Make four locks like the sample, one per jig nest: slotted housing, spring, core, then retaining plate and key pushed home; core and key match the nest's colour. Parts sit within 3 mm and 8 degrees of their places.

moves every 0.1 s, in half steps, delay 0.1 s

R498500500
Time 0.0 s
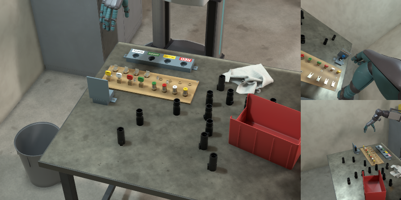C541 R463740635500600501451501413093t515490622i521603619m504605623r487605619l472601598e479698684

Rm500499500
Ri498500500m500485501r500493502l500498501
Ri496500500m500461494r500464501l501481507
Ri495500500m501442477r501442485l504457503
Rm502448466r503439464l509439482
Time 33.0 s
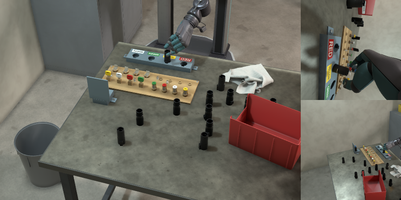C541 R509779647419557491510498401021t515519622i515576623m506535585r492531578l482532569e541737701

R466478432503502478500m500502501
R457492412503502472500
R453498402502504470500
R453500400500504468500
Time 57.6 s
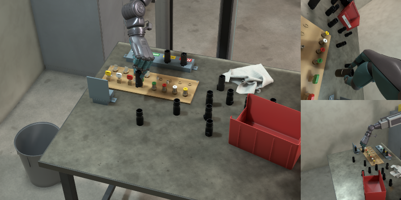C541 R478770599470592473565499424004t516529622i517564623m507533570r492528564l483531556e482718653

R424488584502478500500
R424490584502476500500
R424494584502476500500
R426500582502478500500
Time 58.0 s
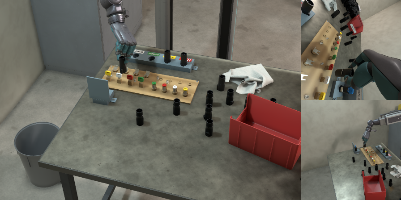C541 R462767617475591468577499437004t516529622i517564623m507533570r492528564l483531556e466716668

R437510567502482500500
R454516548504486500500
R473512525504492500500
hold
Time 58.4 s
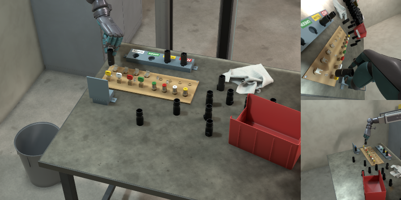C541 R452769628479591465584499445004t516529622i517564623m507533570r492528564l483531556e455717675

R498502500
hold
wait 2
R500500498
R502502498
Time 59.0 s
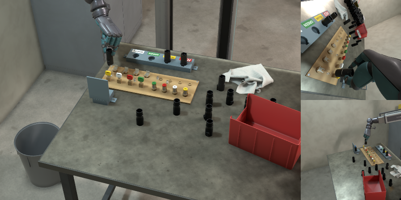C541 R452769629479592466584499445004t516529622i517564623m507533570r492528564l483531556e455717675

hold
R500500498
hold
hold
B497502500
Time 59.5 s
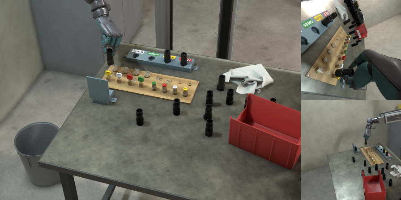C541 R452769628479592466584499445004t516529622i517564623m507533570r492528564l483531556e455717675

B486505500
B471509500
B459513501
B451516501
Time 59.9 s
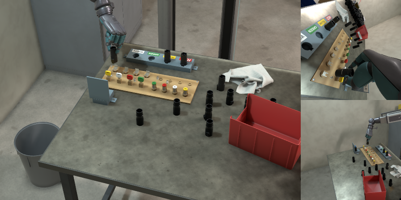C541 R459769637479592466584499445004t516529622i517564623m507533570r492528564l483531556e462717684

Rt503517494i501483495 B447517501
R500500500 B449517501
B454515501
B465511500
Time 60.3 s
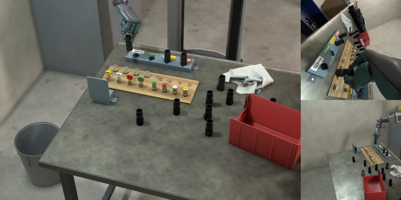C541 R473769656479592466584499445004t517529622i515564622m507533570r492528564l483531556e475717702

B479506500
hold
hold
hold
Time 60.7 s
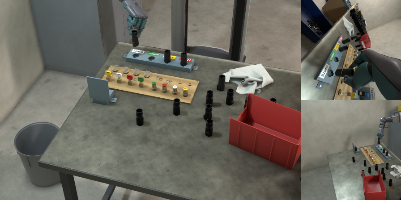C541 R476770660479592466584499445004t517529622i515564622m507533570r492528564l483531556e478718706

hold
R502522504498498502500
R502546504496496504500
R502552504494496504500t501517495
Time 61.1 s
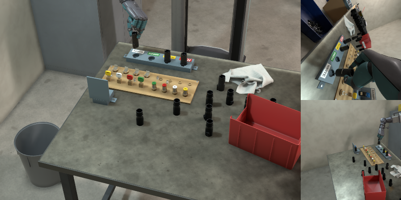C541 R476774661478591464585500447004t517529622i515564622m507533570r492528564l483531556e479722707

R502544504496496504500
R500526502
hold
Rt500518494
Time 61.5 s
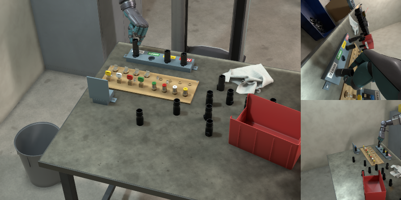C541 R476780661477590462586500448005t517528622i516564622m507533570r492528564l483531556e479727708

hold
R500500498
R500504496
R500506492
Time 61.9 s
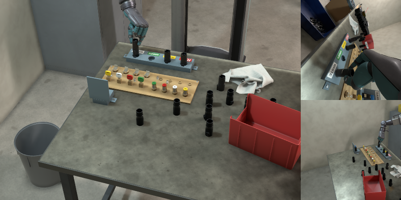C541 R476780661477590462586500448004t516529622i515564622m507533570r492528564l483531556e479727708

R500506492
R500506494
R500504494
R500504496
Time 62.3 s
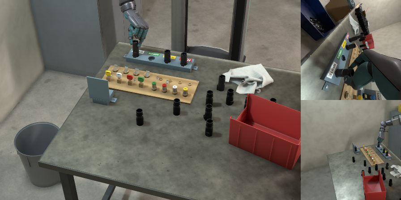C541 R477781660477590462586500448004t516529622i515564622m507533570r492528564l483531556e479728707

R498508498
R498512498
R498510498
R500508496502500498500
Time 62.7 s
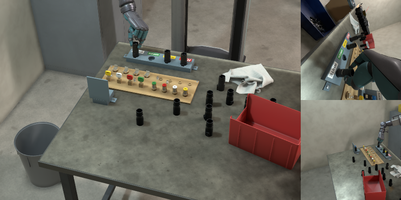C541 R476783659477590462586500448004t516529622i515564622m507533570r492528564l483531556e479729707

R500508496504500498500
R498508496504500498500
R498508496
R498508496504500500500
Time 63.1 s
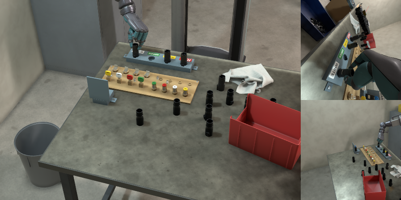C541 R476785659478591464585500448004t516529622i516564622m507533570r492528564l483531556e478731705

R500506496
hold
hold
R500500498500498498500t501514496i502486497
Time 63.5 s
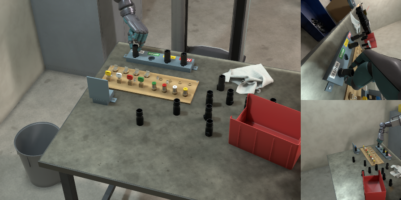C541 R476786659478591466585501448004t516529622i516564622m507533570r492528564l483531556e478731704

Rt500505499i501495499r500500499
Rt500499500i500500499r500500501
Ri500501500r499500500
R500502498500502500500i500501500r500500499
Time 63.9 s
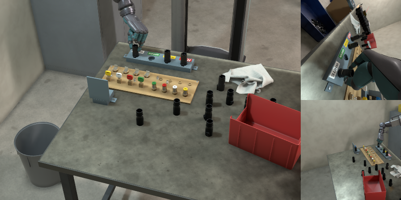C541 R476786659479591465586500449007t516526622i515565623m507533570r492528565l483531556e477731704

Rt500500499i500501500r500500499
R498500500t500498500i500503500
Rt500493500i500509500m500500503r500500503l500500502
Rt500492500i500511500m500499507r500501506l500500508
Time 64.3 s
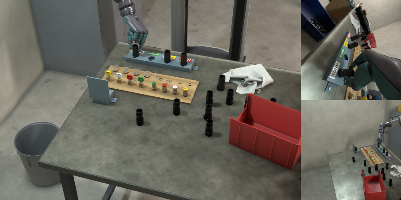C541 R476786659479591466585500448011t516524622i515568623m507533570r492528565l483531557e478731704

Rt500494500i500508500m500502508l500500510
Rt500498500i500503500m500501509l500500505
Rm500503510r499502505l500500505
Rr499502505l500500504
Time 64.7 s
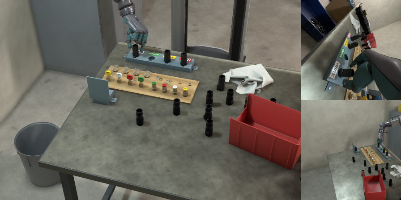C541 R476786659479591466585501448021t515519622i516576623m507534581r492530572l482531565e478731704

R500486498m500503504l500500504
R498460500m499501502r500501503l500501502
R503448490500506500500l500501502
R517454473500520500500m500500501l500501502
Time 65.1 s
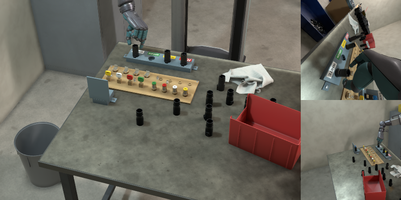C541 R476779658478591466585501447022t515519622i516576623m506536586r491531578l482531569e478725704

R536470450500536500500l500501502
R551488431500552500500
R560500421500562500500
R566504421500564500500
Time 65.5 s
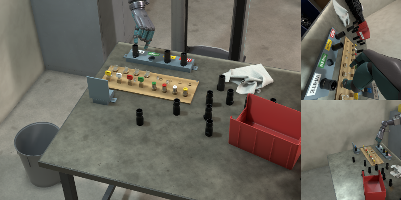C541 R486775646468592477561502421022t515519622i516576623m507536586r491532578l482532570e496721697

R570502424500564500500
R572500428498564500500
R575500430496564500500
R575502434496564500500
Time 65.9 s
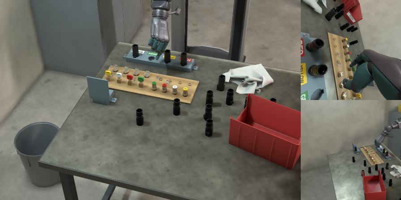C541 R501776631461592495517502401022t515519622i516576623m507536586r491532578l482532570e519722683

R575502436498564500500
R577500440498564500500
R577500444498566500500
R580502450498566500500
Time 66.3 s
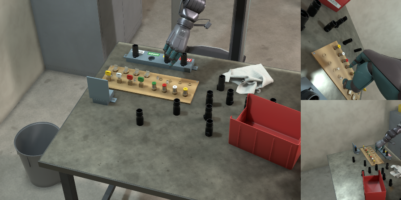C541 R517776620463592513469501405022t515519622i516576623m507536586r491532578l482532570e542722665

R582502454500564500500
R584502458500564500500
R586502462500566500500
R586502468500564500500
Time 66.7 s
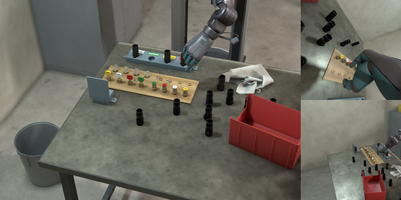C541 R536776611473592527428499430022t515519622i516576623m507536586r491532578l482532570e564723644

R589502469502564500500
R591502473502564498500
R579510480502556498500
R555524487502540500500
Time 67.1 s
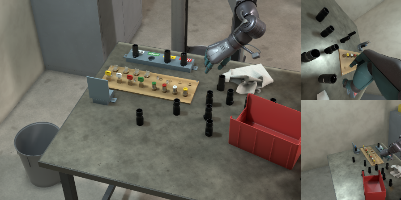C541 R555777606487593535405499469022t515519622i516576623m507536586r491532578l482532570e581725625

R532528492502524500500
R514516497502510498500
hold
hold
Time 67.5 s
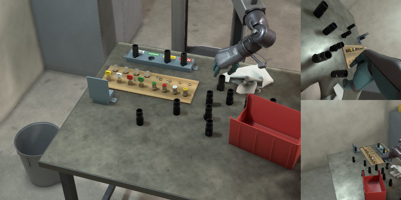C541 R560780606491592537402499479022t515519622i516576623m507536586r491532578l482532570e585728620

hold
hold
hold
R496500502
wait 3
R498512500t500504500i500492500
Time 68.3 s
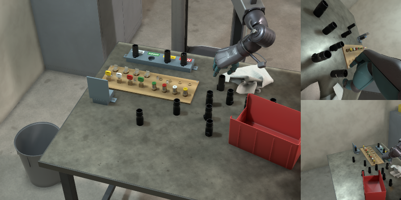C541 R560780606491592537402499479022t515519622i516576623m507536586r491532578l482532570e585728620

R500526500t500505500i500490499
R500532500i500491499
R500528498t499504500i500494499
R500516498t500504500i500499500
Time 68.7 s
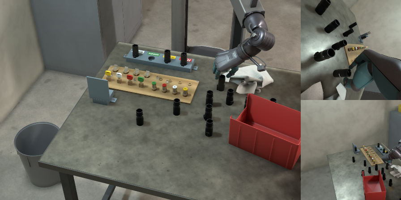C541 R560786606491592537402499479013t516523622i516566622m507536586r491532578l482532570e585733620

Rt500504500
Rt500505500
Rt500505500i500499500
Rt500501499i500502500
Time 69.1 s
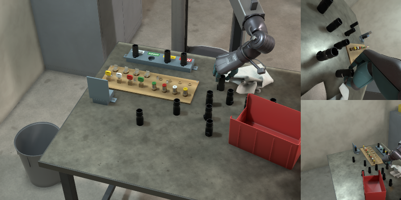C541 R560787606491592537402499479009t515527622i515566623m507536586r491532578l482532570e585734620

Rt501506498i501495499m500500499r500499498l501500499
Rt501509497i501490498m500498496r500499496l501499496
Rt501507498i501492499l502499496
Rt500506498m500498496r500499496l502499496
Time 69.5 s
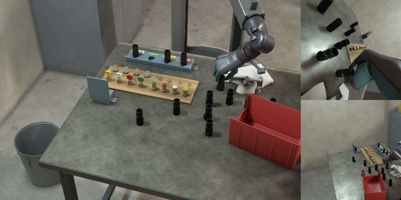C541 R560787606491592537402499479006t515529622i515565622m507535584r492531576l482532568e585734620

Rt500507498m500498496r500499496l501499496
R498496500t500509498i501491498m500498496r500499496l501499496
R492474502500496500500i501490498m500499496r500499496l501499496
R480452507500490500500t501510498i501490498m500499496r500499496l501500497
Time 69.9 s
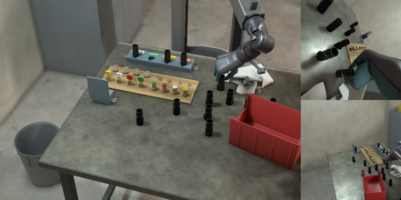C541 R560786606491592537402499479005t515529622i516565623m507533579r492530572l484530562e585732620

R451450517498476500500t501511497m500499496r500499496l501500497
R423458526500462500500i501490498m500499496r500499496
R410466533500454500500t502513496i502487497m500499496r500499496l500500498
R408472535498450502500t502514496i502485497r500500496l500501499
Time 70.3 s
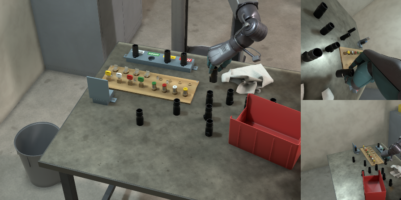C541 R548776610484592535409500459004t515529622i515565623m507532575r492529568l484530559e573723633

R404482535498448502500t502516495i503484496m500500497l500501499
R402492535498448502500t502518494i503482496r500500497
R402498535498450502500m500501498r500500497
R402500537498450502500m500501498
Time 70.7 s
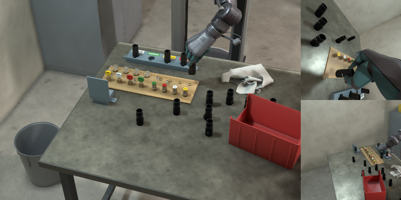C541 R527773617472592526431499428003t515529622i516564623m507532572r492528565l483531557e554721653

R400500537498448502500t502519493
R400500535498448502500
R400500535496450500500
R404500535496450500500
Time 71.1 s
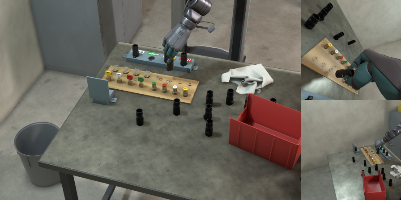C541 R506773624463592513463498407004t515529622i516563622m507532570r492528565l483531556e532721670

R419498530498458500500
R439498521498470500500
R464500510498484500500
hold
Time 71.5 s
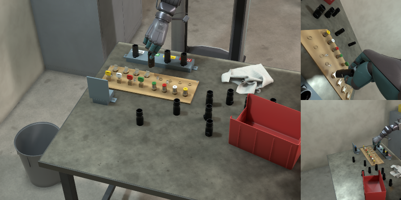C541 R491773629462592501489496401004t515529622i516563622m507532570r492528565l483531556e517721679

hold
hold
B496499500
B484496500
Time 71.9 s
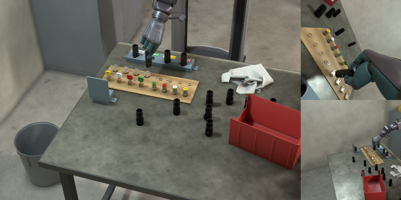C541 R490773629462592500490496401004t515529622i516563622m507532570r492528565l483531556e517721680

B469493499
B458490499
B454489499
B458490500
